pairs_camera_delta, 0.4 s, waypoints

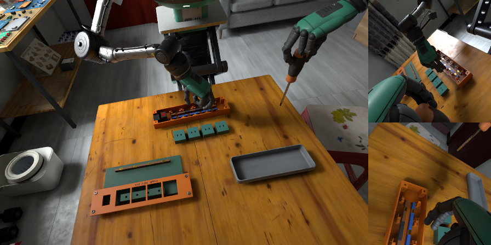R 46 -69 679, -6 64 77, 98 20 -8, 46, tips 15 16 125, 24 77 126, 7 77 125, -10 40 66, -21 39 59. L 307 -174 507, 7 67 74, 100 -5 -5, 24, tips 14 -27 124, 23 -65 125, 6 -67 126, -10 -43 56, -21 -38 54. Base. Camera 1237, -10 -64 -77

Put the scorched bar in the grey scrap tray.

R: position x=-19 y=-11 z=+14 rotation rx=+0.1 ry=-12.6 rz=-11.6 grip=+1 index index_x=+0 index_y=+0 index_z=+0 middle middle_x=+0 middle_y=+0 middle_z=+0 ring ring_x=+0 ring_y=+0 ring_z=+0 little little_x=+0 little_y=+1 little_z=-1 | L: position x=+0 y=+0 z=+0 grip=-15 thumb thumb_x=+3 thumb_y=-27 thumb_z=-9 index index_x=-2 index_y=+12 index_z=-4 middle middle_x=-1 middle_y=+15 middle_z=-6 ring ring_x=+0 ring_y=+0 ring_z=+0 little little_x=+1 little_y=+0 little_z=+0
